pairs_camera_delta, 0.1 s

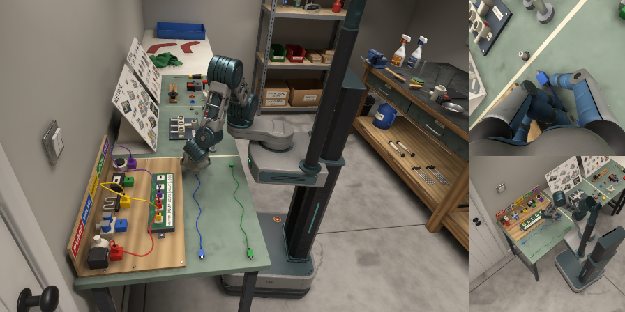R -167 36 1300, -14 22 97, 5 98 -21, 0, tips 0 21 128, 20 0 157, 0 -19 96, -20 0 157. Base. Camera 834, 8 -80 -59

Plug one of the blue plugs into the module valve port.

position x=-1 y=+1 z=+3 rotation rx=-0.1 ry=-0.1 rz=+0.0 grip=+1 thumb thumb_x=+0 thumb_y=+7 thumb_z=-7 index index_x=+0 index_y=+0 index_z=+0 middle middle_x=+0 middle_y=-5 middle_z=+3 ring ring_x=+0 ring_y=+0 ring_z=+0
